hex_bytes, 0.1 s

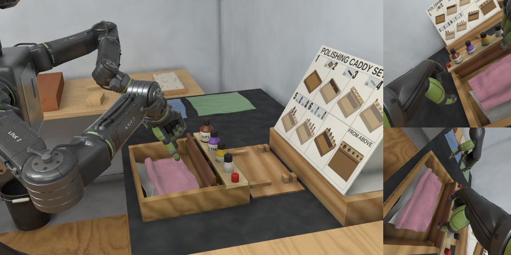R -65 461 955, 39 92 0, -8 4 100, 40, tips 15 9 125, 15 85 125, 6 43 74, -10 40 66, -21 39 59. L -123 460 1164, 25 97 -6, -95 23 -20, 40, tips 15 -9 124, 15 -84 125, 6 -43 74, -10 -40 66, -21 -39 59. Base. Camera 591, -2 39 92, 100 5 0

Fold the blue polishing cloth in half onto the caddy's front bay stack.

8228447DF8228328CB94F8008008008008008008008008008008008008008008007AF8027DB7D87E9808965800800800800800800800800800800800800800800800800800800
